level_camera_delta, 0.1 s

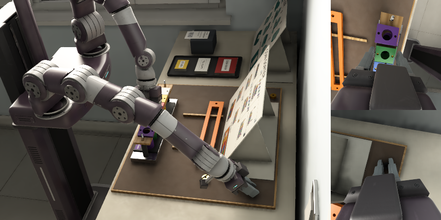R 145 1039 917, 60 79 10, 16 0 -99, 18. L -178 947 1202, -7 94 -33, -97 1 24, 64. Base. Camera 1071, -7 60 80, 99 12 0

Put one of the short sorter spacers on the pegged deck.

R494488502500500500492 L502490507500500500507 B500500500
